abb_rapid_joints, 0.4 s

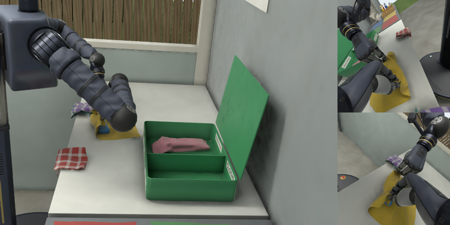R joints 41 43 -69 123 67 -60 -10, 331 -37 86, -13 2 -99, 15 99 0, 0, tips 14 39 125, 18 52 126, 4 53 126, -13 46 122, -28 49 109. L joints 70 49 -100 118 92 -44 -37, 342 83 77, -8 1 -100, 15 99 0, 0, tips 17 -38 125, 20 -51 126, 4 -47 125, -13 -47 121, -28 -49 109. Torso joints 747. Base. Camera -294 -1586 832, 49 78 -39, 86 -50 8
T_ROB_R: MoveAbsJ [41.2,42.8,-69.2,123.0,66.9,-60.2,-10.4], vmax, fine, tool0;
T_ROB_R: g_MoveTo 0.0;
T_ROB_R: Set_thumb [13.8,38.9,125.3];
T_ROB_R: Set_index [17.8,52.3,125.9];
T_ROB_R: Set_middle [3.8,53.2,126.2];
T_ROB_R: Set_ring [-12.5,46.5,122.1];
T_ROB_R: Set_little [-27.5,48.9,109.3];
T_ROB_L: MoveAbsJ [69.5,48.8,-100.2,117.8,91.5,-44.5,-37.4], vmax, fine, tool0;
T_ROB_L: g_MoveTo 0.0;
T_ROB_L: Set_thumb [16.5,-38.0,125.2];
T_ROB_L: Set_index [20.5,-51.5,125.9];
T_ROB_L: Set_middle [4.0,-47.3,124.5];
T_ROB_L: Set_ring [-12.8,-47.0,121.4];
T_ROB_L: Set_little [-27.9,-49.5,108.8];
Set_torso [746.5];
Set_base [0.0,0.0,0.0];

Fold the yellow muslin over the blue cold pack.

T_ROB_R: MoveAbsJ [42.3,41.0,-68.2,112.6,77.7,-60.2,-19.3], vmax, fine, tool0;
T_ROB_R: Set_thumb [17.1,62.9,115.7];
T_ROB_R: Set_index [19.2,37.5,120.0];
T_ROB_R: Set_middle [4.5,45.7,122.5];
T_ROB_R: Set_ring [-12.5,47.3,122.0];
T_ROB_R: Set_little [-27.6,49.1,109.2];
T_ROB_L: MoveAbsJ [68.0,43.3,-97.9,106.1,103.2,-50.0,-45.0], vmax, fine, tool0;
T_ROB_L: Set_thumb [17.4,-60.7,115.4];
T_ROB_L: Set_index [19.6,-37.5,120.6];
T_ROB_L: Set_middle [4.0,-44.0,122.6];
T_ROB_L: Set_ring [-12.8,-47.1,121.5];
T_ROB_L: Set_little [-27.9,-49.4,108.8];
Set_base [-0.1,0.0,0.0];
